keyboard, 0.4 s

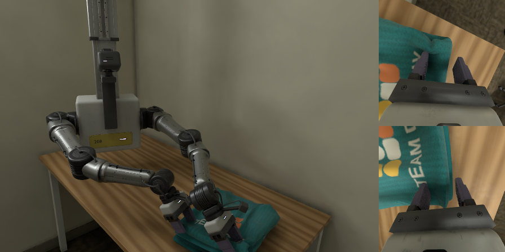R 1 597 766, 48 86 -18, -52 12 -84, 55. L 153 594 672, 54 79 -30, -52 3 -85, 55. Base. Camera 690, 1 29 96, 100 -3 0

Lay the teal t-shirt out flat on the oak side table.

R> d1 w2 x6 L> d1 w3 x6
